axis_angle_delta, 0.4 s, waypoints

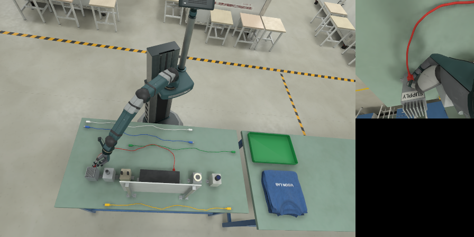R 391 -736 877, 18 -93 -33, 19 36 -91, 1, tips 16 35 124, 16 58 126, 6 45 62. Base. Camera 919 -593 2248, -39 35 -85, 48 87 14

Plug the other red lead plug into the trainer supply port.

position: 1.0 -0.7 0.4; rotation: -0.30 -0.95 0.01 0.5; gripper: 0.0; thumb: 0.3 3.3 -1.6; index: 0.6 -3.4 -1.9; middle: 0.0 0.0 0.0
base: 0.0 0.0 0.0
